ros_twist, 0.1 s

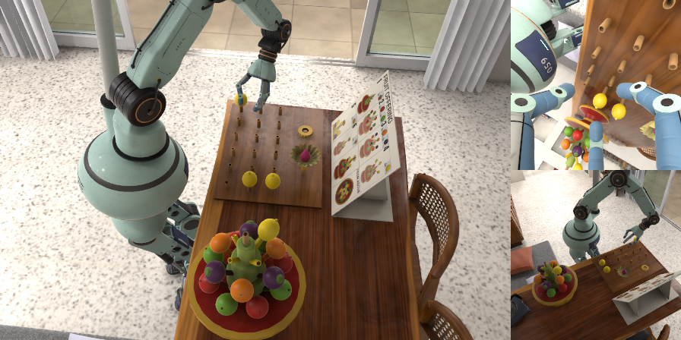R 333 69 954, -46 -42 -78, 79 -59 -16, 57, tips 0 -37 147, 32 18 147, -32 19 146. Base. Camera -29 -1016 1997, 21 60 -77, 95 -32 1

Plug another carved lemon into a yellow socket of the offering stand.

twist: {linear: {x: 0.063, y: 0.265, z: -0.065}, angular: {x: 0.12, y: -0.22, z: -0.06}}
gripper: {position: 0.057}
thumb: {thumb_x: 0.000, thumb_y: 0.000, thumb_z: 0.000}
index: {index_x: 0.000, index_y: 0.000, index_z: 0.000}
middle: {middle_x: 0.000, middle_y: 0.000, middle_z: 0.000}
cmd_vel: {linear: {x: 0.000, y: 0.000}, angular: {z: 0.00}}
